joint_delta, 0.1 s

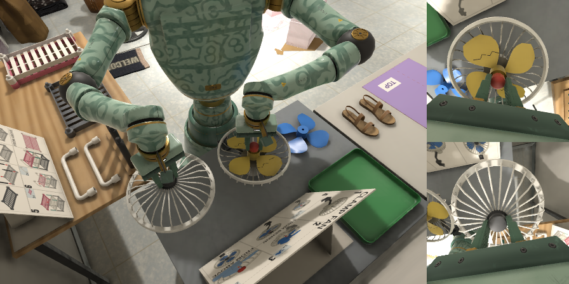R joints 86 27 -68 79 123 -130 65, 562 -168 248, 0 0 -100, 50 -87 0, 36. L joints 92 28 -97 105 114 -99 100, 440 90 162, -1 0 -100, -13 -99 0, 29. Torso joints 325. Base. Camera 948 -54 875, -61 3 -79, 13 99 -7

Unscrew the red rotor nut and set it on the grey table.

R502500500498502499499490 L530493466494505531756471 T499 B500500500
